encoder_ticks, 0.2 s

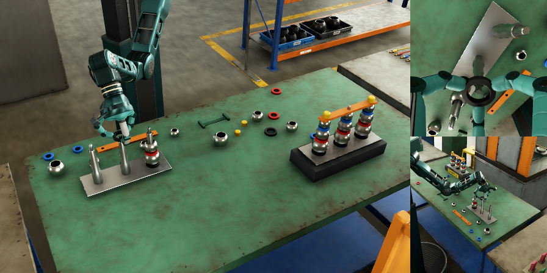R joints 70 42 85 28 -96 144, 306 -485 979, 0 0 -100, -91 40 0, 41, tips 0 -29 137, 25 14 136, -25 14 136. Torso joints 677. Base. Camera 1148 -1167 1806, -47 63 -62, 80 60 0
2849,2525,3016,2364,952,3689,41,0,-29,137,25,14,136,-25,14,136,677,0,0,2048

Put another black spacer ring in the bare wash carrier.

2849,2497,2999,2362,997,3665,26,0,-15,130,8,2,125,-8,2,126,677,0,0,2048
